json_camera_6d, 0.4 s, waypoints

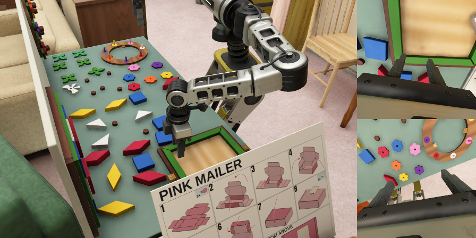R -174 -440 1245, 0 76 65, -26 -63 73, 110. L -1 90 911, 0 76 65, 29 62 -73, 49. Base. Camera 731, 0 -76 -65
{"right": {"position": [-0.174, -0.440, 1.245], "rotation": [-0.965, 0.167, -0.201, -0.262, -0.631, 0.730], "gripper": 0.110}, "left": {"position": [-0.001, 0.090, 0.911], "rotation": [0.958, -0.182, 0.220, 0.285, 0.621, -0.730], "gripper": 0.049}, "base": [0.000, 0.000, 0.000]}

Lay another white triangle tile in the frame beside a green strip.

{"right": {"position": [-0.175, -0.440, 1.245], "rotation": [-0.965, 0.168, -0.201, -0.262, -0.631, 0.731], "gripper": 0.110}, "left": {"position": [-0.126, 0.041, 0.967], "rotation": [0.992, -0.078, 0.098, 0.126, 0.647, -0.752], "gripper": 0.049}, "base": [0.000, 0.000, 0.000]}
